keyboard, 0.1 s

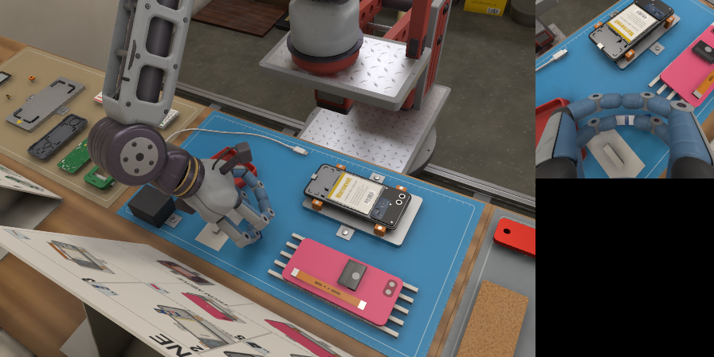R -77 575 420, 55 82 16, 28 0 -96, 0, tips 18 -10 125, 18 4 123, -18 19 130, -18 -19 131. Camera 1404, -9 76 65, 99 12 0

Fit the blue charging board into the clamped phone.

> r9
